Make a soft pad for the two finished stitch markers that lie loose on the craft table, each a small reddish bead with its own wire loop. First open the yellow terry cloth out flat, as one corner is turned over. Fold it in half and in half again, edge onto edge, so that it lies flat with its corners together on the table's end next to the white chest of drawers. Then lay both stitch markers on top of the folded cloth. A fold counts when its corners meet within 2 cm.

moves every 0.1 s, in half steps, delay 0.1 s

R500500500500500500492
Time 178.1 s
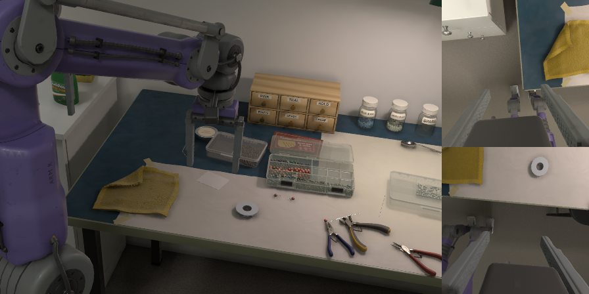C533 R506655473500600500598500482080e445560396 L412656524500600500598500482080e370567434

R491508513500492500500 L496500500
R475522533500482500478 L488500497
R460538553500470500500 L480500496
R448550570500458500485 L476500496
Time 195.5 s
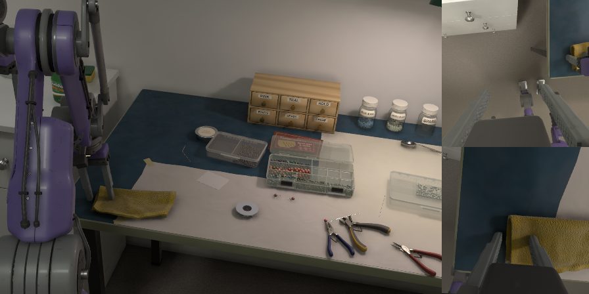C533 R439710513512599499599488495036e442580443 L386656519500600500598500482080e363562423

R509502500500500500490
R511502500
R510500498500500500491
R511502500500500500492
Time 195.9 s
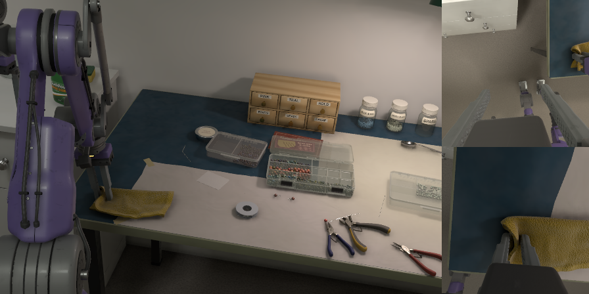C533 R441709513513599499599487495017e443580442 L386656519500600500598500482080e363562423

R509502500
R506502499500500500495
hold
R500504500500500500495
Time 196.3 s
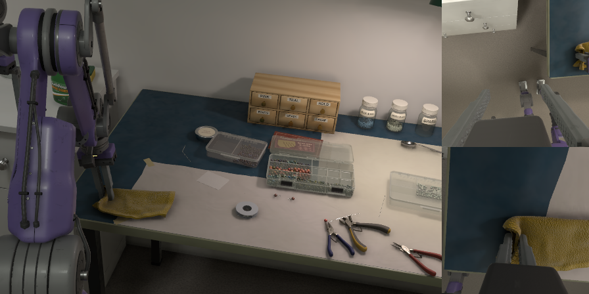C533 R443709513513599499599487495009e443580442 L386656519500600500598500482080e363562423

hold
hold
R500504500
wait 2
R504486500
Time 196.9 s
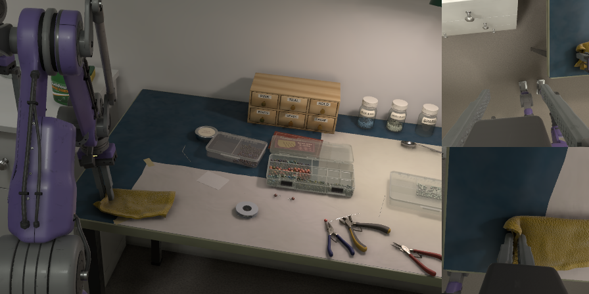C533 R443709513513599499599487495007e443580442 L386656519500600500598500482080e363562423

R513468500
R526460499501500508500
R536460497500500515500
R539466498501500517500
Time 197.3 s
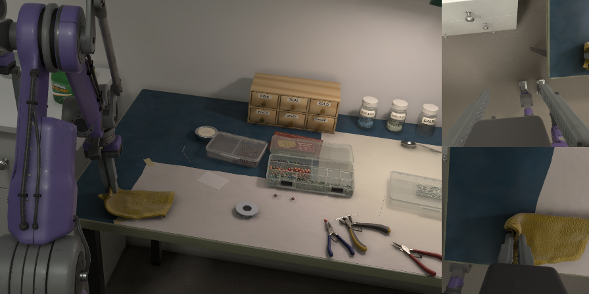C533 R447702513509600500599491495006e445577438 L386656519500600500598500482080e363562423

R532474499500500515500
R517484499
hold
R500500500500500500500
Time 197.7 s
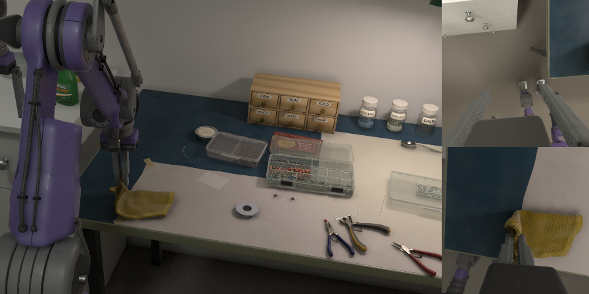C533 R452698512500600500600500495006e449574434 L386656519500600500598500482080e363562423

hold
hold
hold
R515496500501500513500
R530494499502500528500
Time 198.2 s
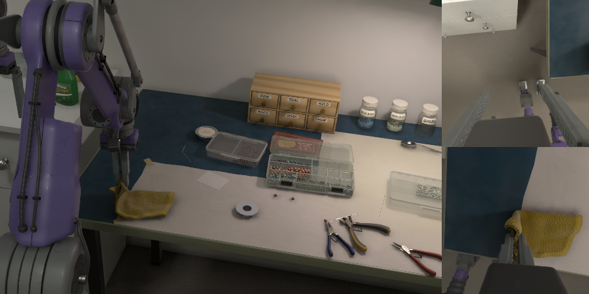C533 R453698512499600500600501495006e449574434 L386656519500600500598500482080e363562423

R547494496501500541500
R556498497503500549500
R556508499503500551500
R552518498504500547500
